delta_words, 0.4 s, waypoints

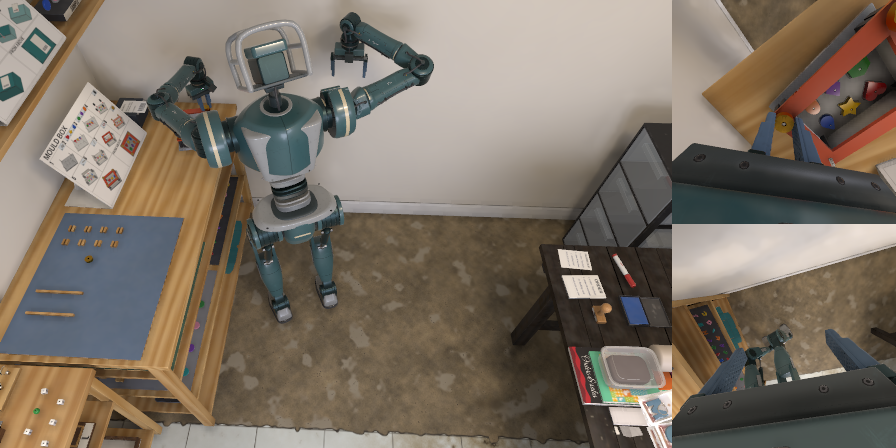R 48 1115 1540, -1 100 1, 100 1 -6, 110. L -571 1324 1596, 0 100 0, -75 0 -66, 25. Base. Camera 1402, 0 81 59, 100 0 0

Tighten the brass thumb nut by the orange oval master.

R right 0 L up 1 cw 44 open 15 B500500500
